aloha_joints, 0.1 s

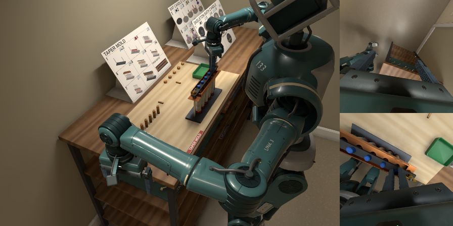R joints 87 84 -83 134 -88 92 25, 309 -313 1043, 1 1 -100, 43 -90 -1, 12. L joints 105 72 -95 89 -85 99 -77, 451 449 1108, 0 0 -100, 100 -8 0, 110. Torso joints 462. Base. Camera 202 853 1742, 21 -73 -65, -97 -23 -5
[1.836, 1.251, -1.660, 1.548, -1.491, 1.736, -1.348, 1.00, 1.513, 1.464, -1.451, 2.347, -1.527, 1.605, 0.435, 0.11, 0.462, 0.000, 0.000, 0.000]

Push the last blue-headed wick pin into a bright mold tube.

[1.836, 1.251, -1.660, 1.548, -1.491, 1.736, -1.347, 1.00, 1.504, 1.466, -1.448, 2.350, -1.535, 1.600, 0.555, 0.00, 0.462, 0.000, 0.000, 0.000]
